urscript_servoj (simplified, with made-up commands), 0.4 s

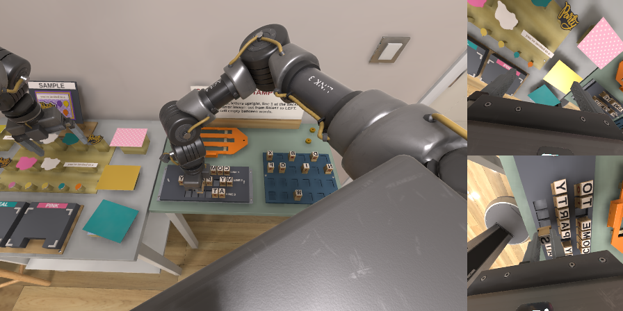R joints 84 10 -115 100 -65 -10 -61, 448 -84 80, 0 0 -100, 87 -50 0, 20. L joints 94 2 -133 30 -69 38 118, 701 237 205, 1 0 -100, -10 -100 0, 110. Torso joints 838. Base. Head -28 55. Camera 113 -34 717, 50 -27 -82, -47 -88 0
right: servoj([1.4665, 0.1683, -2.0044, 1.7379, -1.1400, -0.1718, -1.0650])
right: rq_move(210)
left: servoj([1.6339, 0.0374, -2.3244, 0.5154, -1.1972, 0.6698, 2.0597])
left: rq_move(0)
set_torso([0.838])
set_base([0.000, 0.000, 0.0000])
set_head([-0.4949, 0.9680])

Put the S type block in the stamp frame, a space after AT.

right: servoj([1.4121, 0.1566, -2.0289, 1.6772, -1.1044, -0.2030, -1.1098])
right: rq_move(255)
left: servoj([1.6344, 0.0386, -2.3214, 0.5178, -1.1983, 0.6666, 2.0596])
set_base([0.000, 0.000, 0.0004])
